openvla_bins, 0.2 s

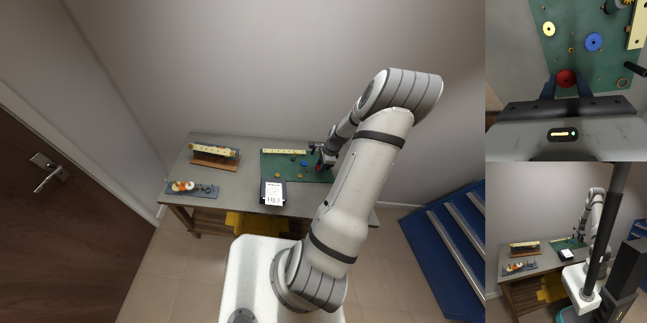R 399 30 838, 0 63 77, 12 -77 63, 38. Base. Head 8 51. Camera 746, 0 -63 -77

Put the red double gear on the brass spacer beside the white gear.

93 126 117 128 128 128 65 128 128 128 128 128
